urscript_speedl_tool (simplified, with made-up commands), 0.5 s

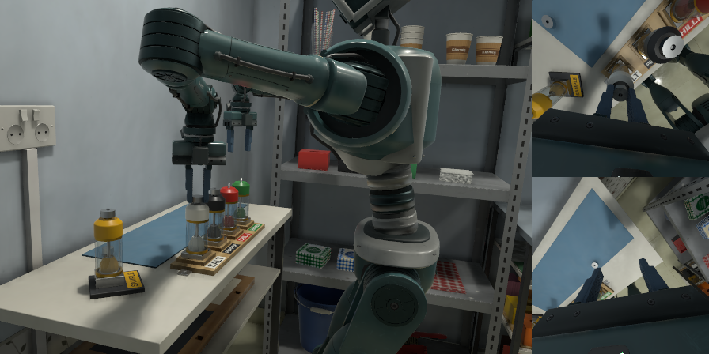R -81 163 1431, 0 100 0, 72 0 69, 65. L -138 214 910, 0 100 0, 97 0 24, 23. Base. Camera 369, 1 18 98, 100 -5 0

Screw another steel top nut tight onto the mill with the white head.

right: speedl(in_tool([0.000, 0.000, 0.000, 0.00, 0.00, 0.00]), a=5)
right: rq_move(105)
left: speedl(in_tool([-0.001, 0.000, -0.002, 0.00, 0.01, -0.14]), a=5)
left: rq_move(171)
set_base([0.000, 0.000, 0.000])
